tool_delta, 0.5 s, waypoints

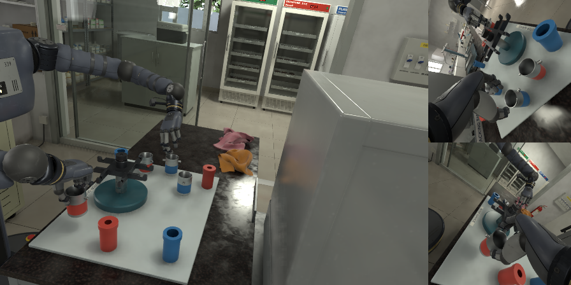R -306 465 629, 3 97 24, 22 -24 95, 43, tips 15 18 124, 24 75 125, 6 76 125, -9 40 59, -21 40 53. L -98 476 991, 31 95 -9, 29 0 96, 45, tips 15 -17 124, 24 -77 125, 6 -77 125, -10 -41 66, -21 -39 60. Camera 599, 5 40 92, 99 -13 0

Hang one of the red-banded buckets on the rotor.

R513559444506487565485t505543484i498479494m499479492r500501498l500501499 L500500500500500500499t501500500m500500500r500500500l500500500
